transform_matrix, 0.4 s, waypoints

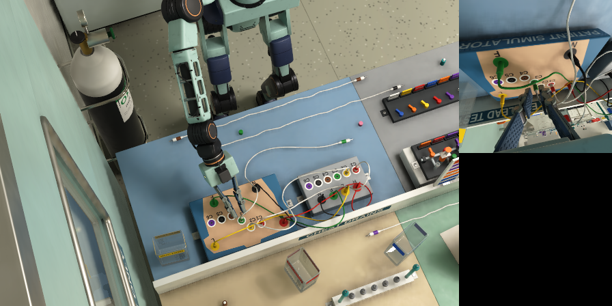R 722 -267 940, 64 15 -75, -21 98 1, 19. Base. Camera 1317 -436 2838, -38 10 -92, 31 95 -2
matrix: -0.738 -0.211 0.641 0.722 -0.152 0.977 0.147 -0.267 -0.657 0.011 -0.754 0.940; gripper: 0.019
base: 0.000 0.000 0.000

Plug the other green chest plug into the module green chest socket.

matrix: -0.846 -0.033 0.533 0.693 0.065 0.984 0.164 -0.250 -0.530 0.173 -0.830 1.004; gripper: 0.030
